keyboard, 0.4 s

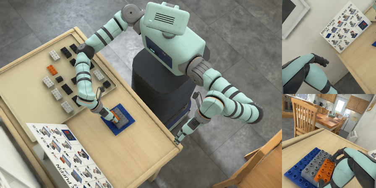R -38 1439 591, 31 92 25, 64 -1 -77, 36, tips 14 6 95, 13 72 96, 6 38 53. L 261 1175 418, 0 100 0, 72 0 69, 81, tips 13 10 103, 18 -89 104, 3 -90 105. Base. Camera 2324, 6 89 45, 100 -7 0

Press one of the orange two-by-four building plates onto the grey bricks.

R> d1 r7 z3 thumb 0 -15 4 index -1 15 5
